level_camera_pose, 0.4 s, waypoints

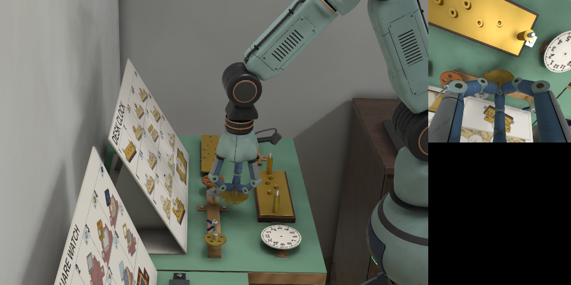R 77 818 1343, 0 100 0, -15 0 -99, 7, tips 0 -11 131, 10 5 132, -10 6 132. Base. Camera 1687, 2 46 89, 100 -4 0
R519704586500600500485500401007t500500500i500500500m500500500 B500500500

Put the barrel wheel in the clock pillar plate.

R538704594500600500481500402000t500507495i489494492m510494492 B501499500
